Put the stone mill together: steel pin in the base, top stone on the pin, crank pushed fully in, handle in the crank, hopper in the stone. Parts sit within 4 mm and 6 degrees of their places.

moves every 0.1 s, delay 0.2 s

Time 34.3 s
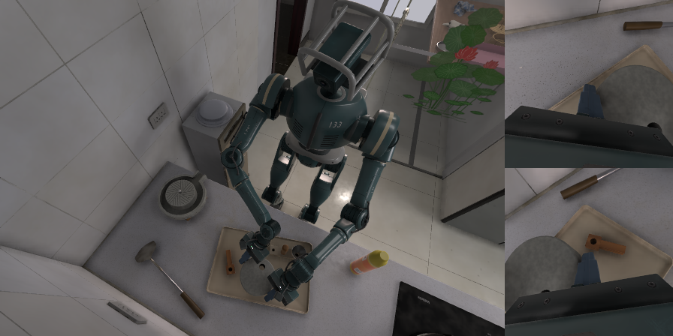C558 R487749295448577463438496578000e479687380 L512752262449579466446502584000e598714330

R520450487 L480450521
R520458487 L480458521
R520471488 L480470521
R520481488 L480479521
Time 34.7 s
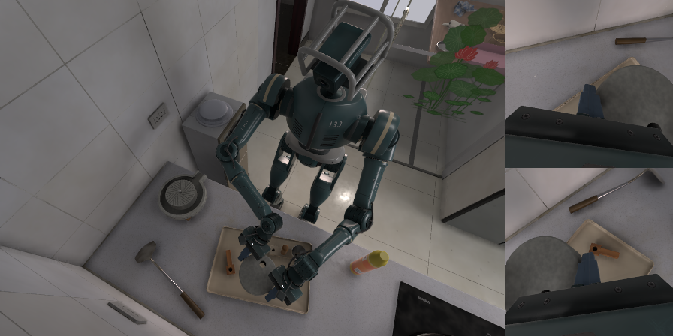C558 R487732295448577463438496578000e476679380 L512735262449579465446502584000e598709326

hold
R520488488
hold
B500499497
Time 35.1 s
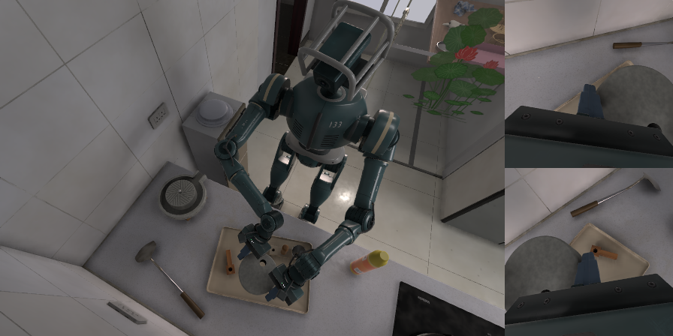C558 R487729295448577463438496578000e476678380 L512732262449579465446502584000e598708326

B501497489
B502494476
B502491463
B503488452
B504485443
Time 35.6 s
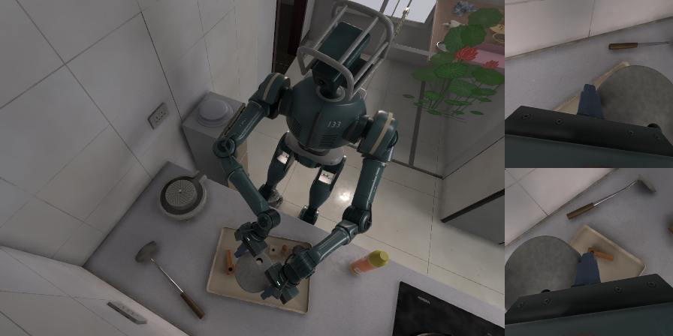C558 R480729299447577465442496581000e471678386 L503732265447578468450502586000e589708325

B504483435
B504482428
B505481424
B505480422
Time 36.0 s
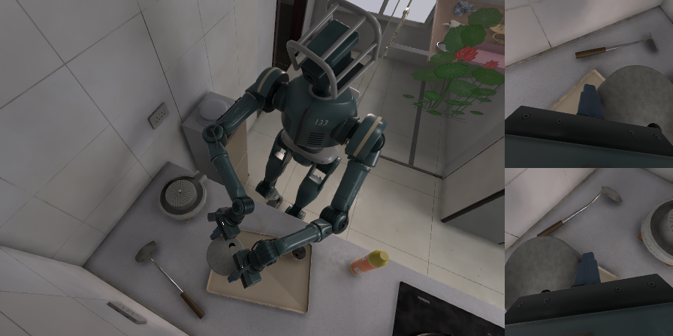C558 R452729320441577475457496590000e458678409 L469732282442579478466502594000e563708326

B505480423
B505481425
B504482430
B504484437
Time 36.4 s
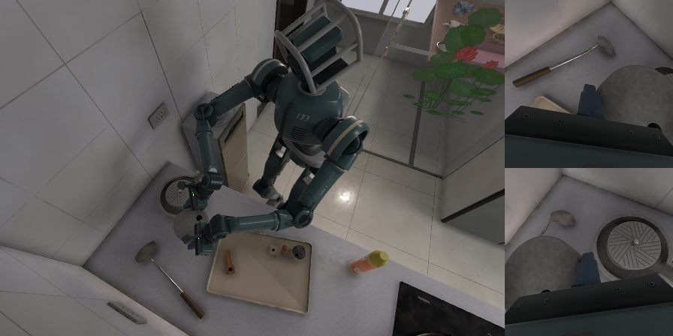C558 R422729354437577489479496598000e449678439 L430732314439579492489502599000e531708334

B503486445
B503489454
B502491465
B502494478
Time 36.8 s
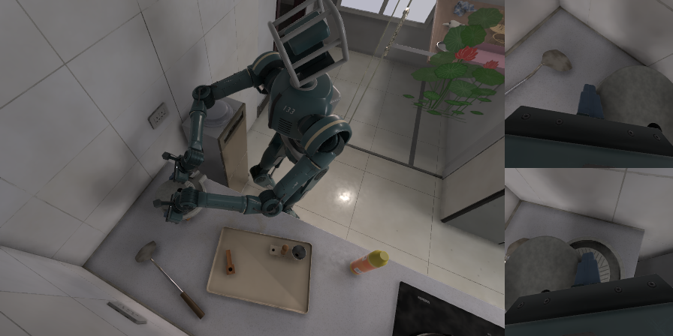C558 R404729385436577501497496600000e446678462 L405732344438579503507502600000e510708345

B501498491
hold
hold
hold
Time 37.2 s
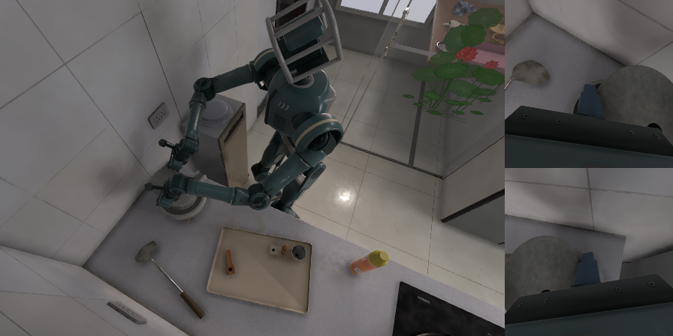C558 R400729395436577505503496600000e446678467 L398732354438579506512502599000e506708347

hold
hold
hold
hold
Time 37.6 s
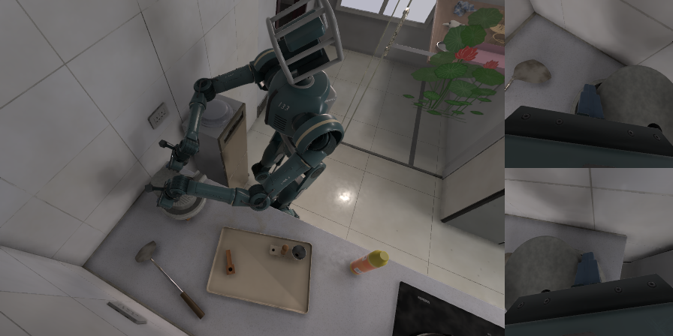C558 R401729395436577505503496600000e446678467 L399732353438579506512502599000e506708347

R507489477496492501500 L502487529503501503500
R506489475496487501500 L506487529503496503500
R505489474496483500500 L510487528503493503500e505508503
R506489472496480500500 L511487528503490504500e505505499
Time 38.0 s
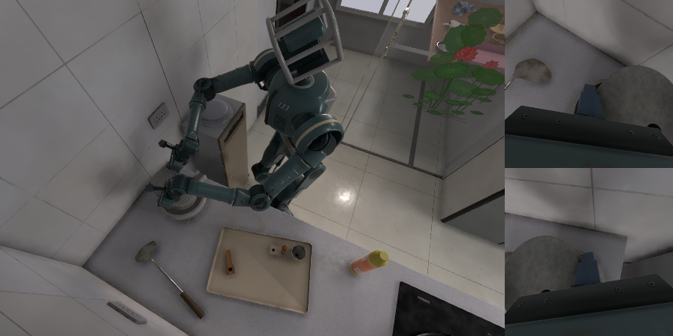C558 R400729394436577501498496600000e446678468 L400732353438578502506502600000e507710347

R507489470495479500500 L512487529502489504500e504503497
R508490469495478500500 L512488529502489503500e502501498
R509489469496478500500 L512487530503489503500e499499499
R511489467496478500500 L511487530503489504500e498498500
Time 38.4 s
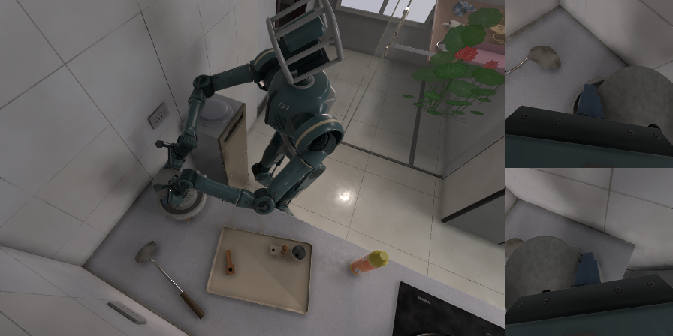C558 R397730393438577487476497597000e445678474 L407732352439578487483503599000e511711343

R513489466495477500500 L510487530503489504500e496496502
R514489465495477500500 L509487530503489504500e493494503
R516489465495478499500 L508487531503489504500e491493504
R518490464495478499500 L507487530503489504500e489493506
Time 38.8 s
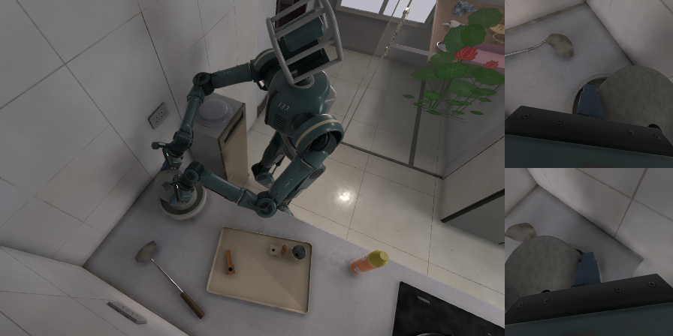C558 R395730390443577473453496588000e444678478 L414733353444578472460503591000e512710341

R519489464495478499500 L506487529502489504500e488492507
R521490463495478499500 L506487529502489504500e486491508
R522490463495478499500 L504487528502489505500e485490509
R523490464495478498500 L503487527502489505500e484489510
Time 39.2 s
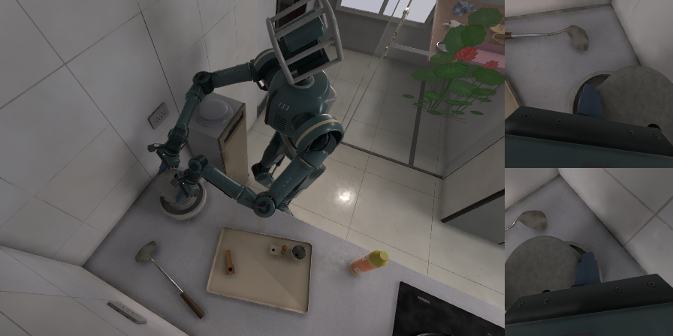C558 R393731386451578460433496574000e444679479 L421733354452578459439504579000e511708340

R525490464495478498500 L503487526502489504500e483488511
R526490464496479498500 L502488525501489504500e483488513
R526491465496479498500 L500488524501489505500e482487513
R527491467496480498500 L498488523501490505500e483487513
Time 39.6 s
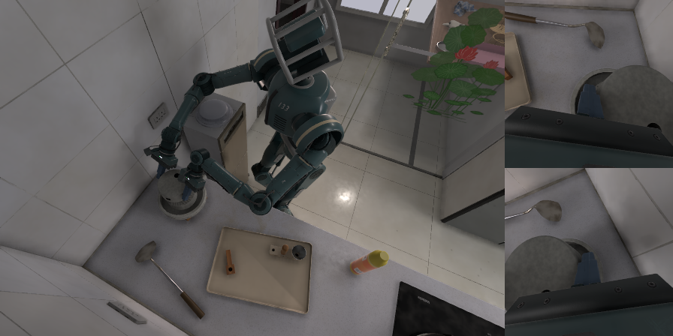C558 R392732381463578449417496555000e444680477 L427734357463578449422504562000e507705342

R528491470496484498500 L496488521502492504500e484488513
R528491472496488498500 L493487518501496504500e487490511
R528491475496491497500 L490487516501500505500e490492509
R527490477497494497500 L488486515
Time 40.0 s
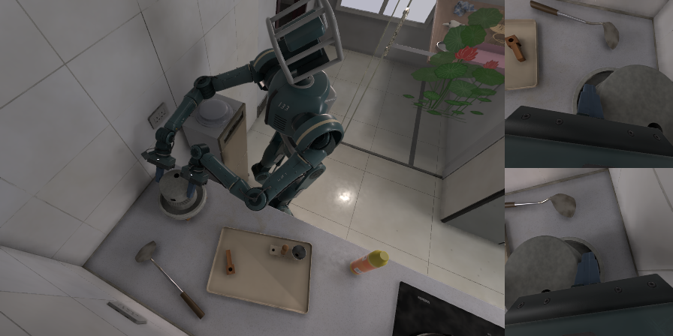C558 R392733377473578443408497539000e445682474 L430735360472577443413504548000e504702344

hold
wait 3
R527490479
hold
hold
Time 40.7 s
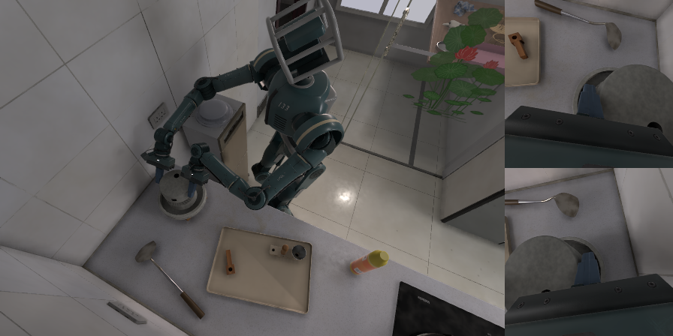C558 R392733377474578443407497537000e445682473 L431734360472577443412504548000e504702344

R527498478 L486491512
R527505477 L486496512e493494504
R527507477 L486499512501503504500e493492504
R527503478 L486497512e492492505
R528497479 L486492513
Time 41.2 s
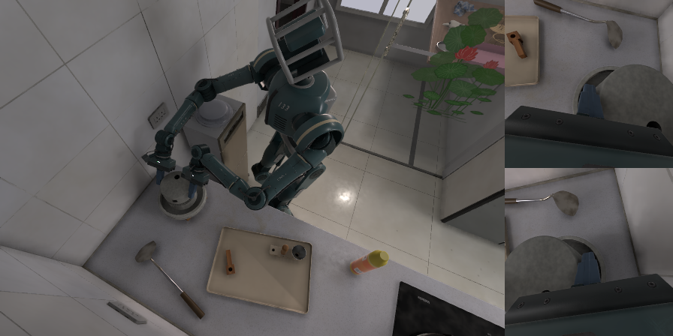C558 R392737376474578443407497538000e446684472 L431738360473577443412504547000e504701343

hold
hold
hold
R527495478 L486490513
R528499478 L486494513e493493505
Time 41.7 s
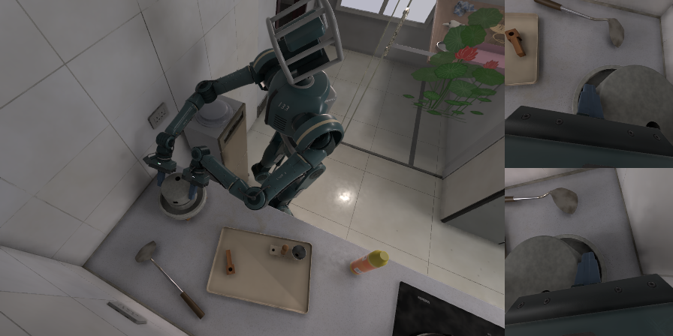C558 R392739376474578442408497538000e447685472 L431739360473577442412504547000e504701343

R529503479 L487498513e493492504
R528504480 L487498512e494492503
R525501482 L489496511e495493502
R520501486 L492497509e496492499
